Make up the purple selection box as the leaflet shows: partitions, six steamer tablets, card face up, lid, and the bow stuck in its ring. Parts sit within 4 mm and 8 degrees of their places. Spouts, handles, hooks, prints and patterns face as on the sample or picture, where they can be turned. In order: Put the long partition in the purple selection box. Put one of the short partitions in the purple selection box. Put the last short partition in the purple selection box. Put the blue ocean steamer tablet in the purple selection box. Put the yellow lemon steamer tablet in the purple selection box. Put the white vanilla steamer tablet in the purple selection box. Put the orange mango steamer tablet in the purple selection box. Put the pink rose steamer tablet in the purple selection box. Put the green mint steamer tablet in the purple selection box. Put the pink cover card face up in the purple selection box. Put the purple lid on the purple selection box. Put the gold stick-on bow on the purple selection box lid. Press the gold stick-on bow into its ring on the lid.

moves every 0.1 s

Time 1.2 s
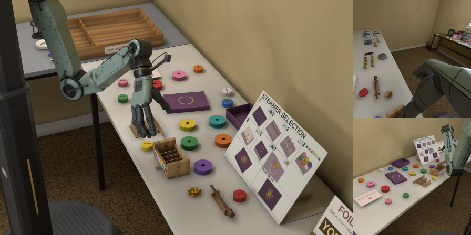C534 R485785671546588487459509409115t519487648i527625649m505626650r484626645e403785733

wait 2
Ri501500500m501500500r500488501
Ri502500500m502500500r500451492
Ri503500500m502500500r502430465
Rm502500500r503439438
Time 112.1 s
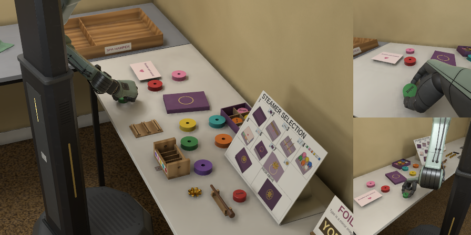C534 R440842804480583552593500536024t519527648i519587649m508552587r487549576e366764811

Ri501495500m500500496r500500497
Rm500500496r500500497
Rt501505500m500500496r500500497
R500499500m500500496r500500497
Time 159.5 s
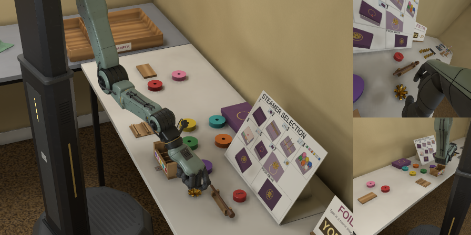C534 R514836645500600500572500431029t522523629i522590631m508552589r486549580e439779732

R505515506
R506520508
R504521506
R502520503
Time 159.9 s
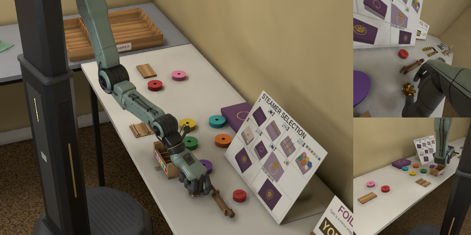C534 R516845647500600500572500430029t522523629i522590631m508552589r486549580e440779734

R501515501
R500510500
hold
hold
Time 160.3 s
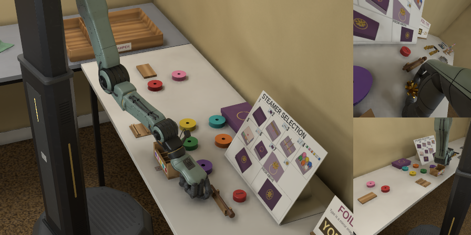C534 R516849647500600500572500430029t522523629i522590630m508552589r486549580e440779733

R500500500
Rt500503500i500497500
Rt501504500i501495500
hold
Rt500500499i500499500
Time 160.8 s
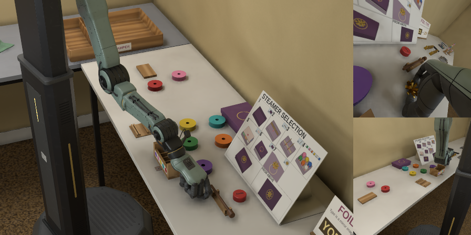C534 R516849647500600500572500430025t522525629i522587631m508552589r486549580e440779733

R500500501500500501500t500502499i500498499m500500499r500500499
Rt500504499i500497499m500499496r500500496
R500500500
Ri500496499m500500496r500500496
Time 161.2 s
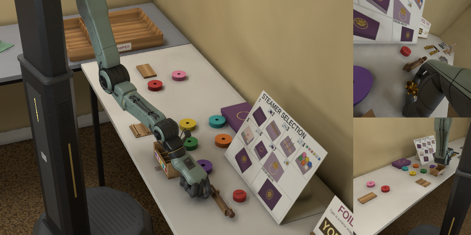C534 R516849647499600500572500430024t522526629i522587630m508551586r486549576e440779733

Ri501496499m500500496r500500497
Rt501504499m500500496r500500497
Rm500500496r500500497
R500498500t500504499m500500497r500501497
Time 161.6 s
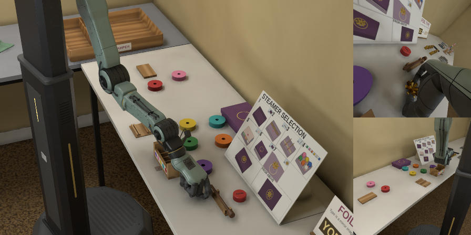C534 R516849647499600500572500430024t522526629i523587630m508552581r487549573e440779733

R500495500
R500493500m500501498r500501498
R500492500
R500490500r500501498
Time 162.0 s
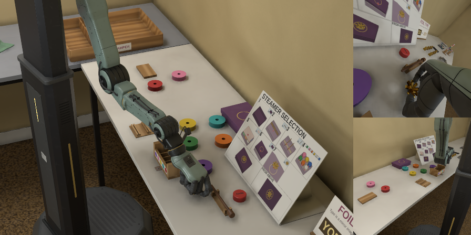C534 R516845647499600500572500430024t522526629i523587630m508553579r486550570e440779734

R500487501
R501481503
R502472508
R505467518
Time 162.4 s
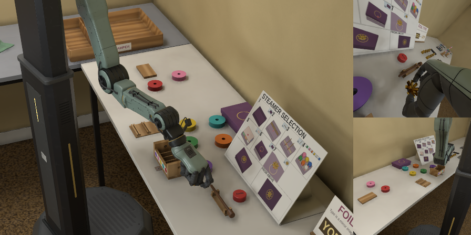C534 R517835650500600499572500430024t522526629i523587630m508553579r486551569e439780735

R509467531
R512470541
R512475546
R512479548
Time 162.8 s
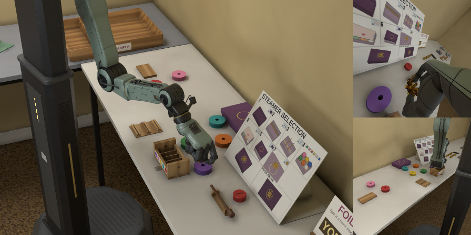C534 R521823668500600499571499430024t522526629i523587630m508553579r486551569e437783744

R512481550
R511483551
R511485552
R513487552
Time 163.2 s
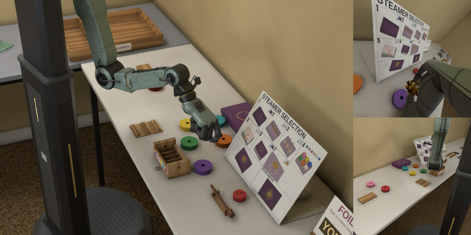C534 R526816690500600499571500430024t522526629i523587630m508553579r486551569e434785753

R515490552
R519493551501499500500
R523496549
R528499546
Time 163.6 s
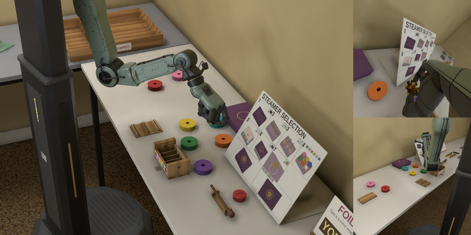C534 R535813711500600499572499430024t522526629i523587630m508553579r486551569e434786759

R532502544
R533505543
R534507542
R535510540
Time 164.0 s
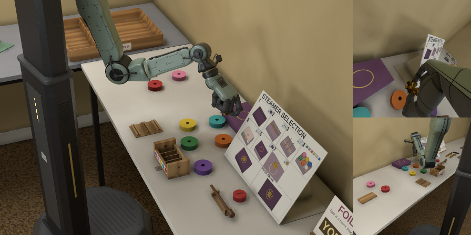C534 R549815730499600499572500430024t522526629i523587630m508553579r486551569e443784762

R535512539
R533515539
R531517539
R527519536
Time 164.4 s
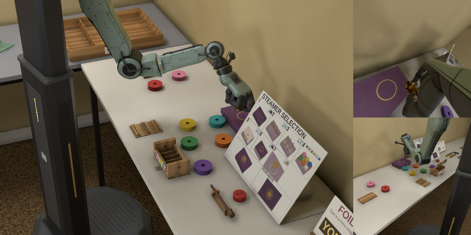C534 R564822747499600499572500430024t522526629i523587630m508553579r486551569e453780766

R522520531
R516517523
R510512515
R505507508
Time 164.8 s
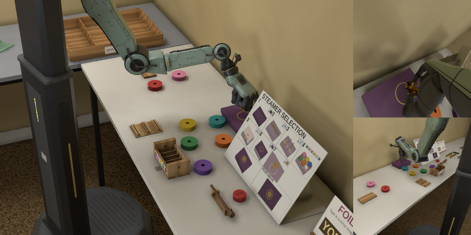C534 R570829757499600499572500431024t522526629i523587630m508553579r486551569e460778770

R502502503
hold
hold
R499500499500499500500
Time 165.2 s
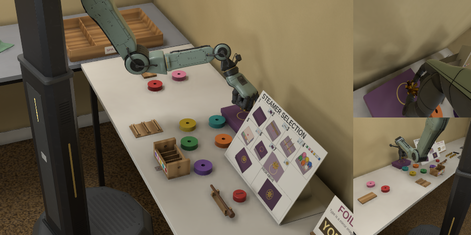C534 R570829757500600499572500431024t522526629i523587630m508553579r486551569e460777770

hold
R500500500
R500502500500501500500
R500507500
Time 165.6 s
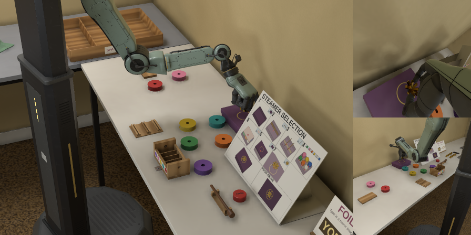C534 R570830757499600499572500431024t522526629i523587630m508553579r486551569e460777770

R499510500500501500500
R499511500500501500500
R500510500500501500500
R500508500
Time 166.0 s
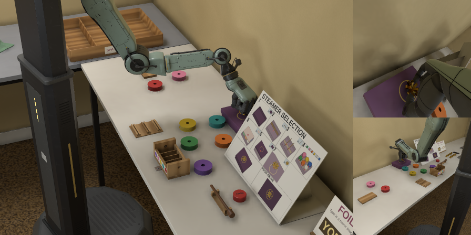C534 R570835757499600500571500430024t522526629i523587630m508553579r486551569e460777770

R500507500t501503500m500501499
R500507500
R500505500
hold
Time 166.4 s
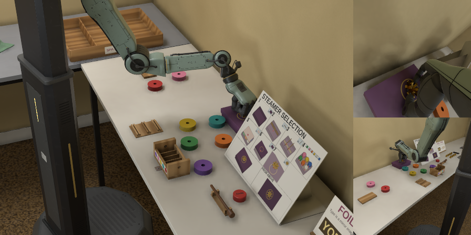C534 R570837757499600499571500430025t523526629i523586630m508554578r486551569e460777770

hold
Ri500497499
Rt500501500i500499500
Rt500499500i500501500
hold
Rt500499500i500501500
Rt500498500i500501500
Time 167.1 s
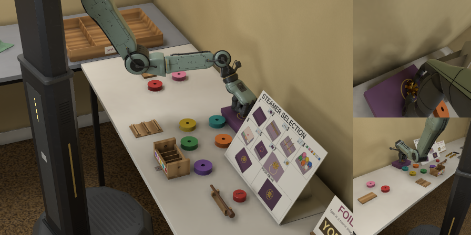C534 R570837757499600500571500430027t522525629i522588631m508554578r486551569e460777770

Rt499496501i499503501
Rt498495504i499505505m500499503r500499503
Rt498497503m500499507r500499506
Rt499498503i499503503m500500507r500499507
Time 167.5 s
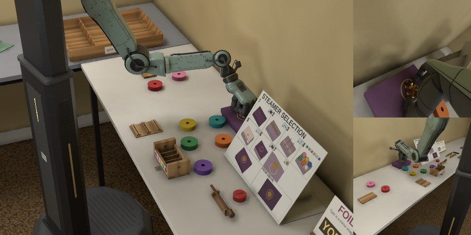C534 R570837757500600499571500430033t521520632i522591634m508553581r487550572e460777770

R499501500i499503502m500500507r500499506
R500499500t497496507i497507508m500500505r500499505
R500495500t498494512i497511514
R499491500t500493512i498513514m500500502
